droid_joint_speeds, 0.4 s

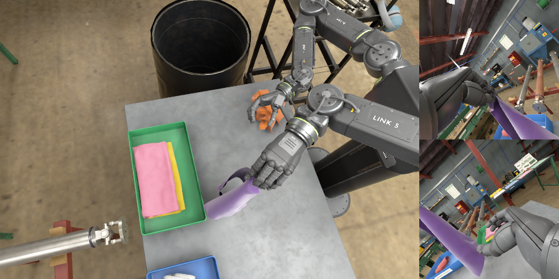R joints 49 73 -66 143 -8 -43 166, 470 -129 1070, 46 87 -18, 88 -47 0, 38, tips 12 14 105, 18 65 105, 3 65 105, -11 65 102, -23 67 92. L joints 148 1 -133 87 75 -81 106, 609 77 1286, 54 37 -75, -63 -42 -66, 0, tips 13 -36 105, 20 -41 105, 2 -39 105, -11 -38 102, -24 -40 92. Torso joints 709. Base. Camera 751 173 1809, -14 -35 -93, -97 23 6

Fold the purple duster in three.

[0.00, 0.00, 0.00, 0.00, 0.00, 0.00, 0.00, 0.52, 0.000, 0.000, 0.000, 0.000, 0.000, 0.000, 0.000, 0.000, 0.000, 0.000, 0.000, 0.000, 0.000, 0.000, 0.000, 0.00, 0.00, 0.00, 0.00, 0.00, 0.00, 0.00, 1.00, 0.000, 0.000, 0.000, 0.000, 0.000, 0.000, 0.000, 0.000, 0.000, 0.000, 0.000, 0.000, 0.000, 0.000, 0.000, 0.000, 0.000, 0.000, 0.000]
